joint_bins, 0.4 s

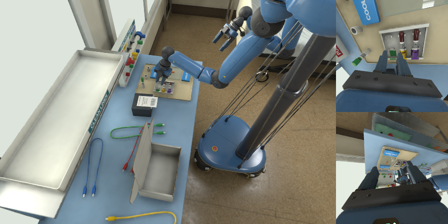R joints -11 -17 140 27 -97 -39, 359 -62 1057, 30 51 -80, -86 51 0, 78. L joints 7 10 92 -8 -92 92, 532 303 912, 16 15 -98, -97 -16 -18, 28. Torso joints 786. Base. Camera -78 983 1860, 36 -45 -81, -78 -63 1

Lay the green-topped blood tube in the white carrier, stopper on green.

128 128 128 128 128 128 211 105 139 106 75 136 125 82 128 128 128 128
